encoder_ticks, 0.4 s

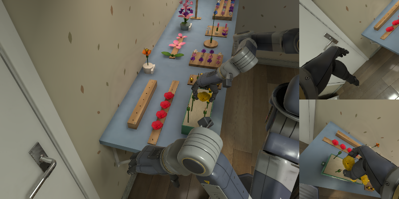R joints 21 64 -87 124 31 -104 82, 376 -17 203, 0 1 -100, 99 11 0, 41, tips 15 19 124, 24 75 125, 6 75 125, -10 40 66, -21 39 60. L joints 90 52 -37 119 67 -111 -4, 334 422 303, 0 0 -100, -100 0 0, 96, tips 15 12 123, 21 -106 124, 4 -106 125, -13 -107 122, -28 -104 102. Torso joints 589. Base. Camera 148 676 872, 43 -59 -69, -84 -54 -6
2288,2781,1062,3454,2403,862,2982,41,15,19,124,24,75,125,6,75,125,-10,40,66,-21,39,60,3073,2636,1632,3397,2810,781,2004,96,15,12,123,21,-106,124,4,-106,125,-13,-107,122,-28,-104,102,589,0,0,2048

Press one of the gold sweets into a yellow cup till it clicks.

2342,2745,980,3482,2349,887,2999,41,15,19,124,23,75,125,6,75,125,-10,40,66,-21,39,60,3073,2637,1632,3397,2810,781,2004,96,15,12,123,21,-106,124,4,-106,125,-13,-107,122,-28,-104,102,589,0,0,2048
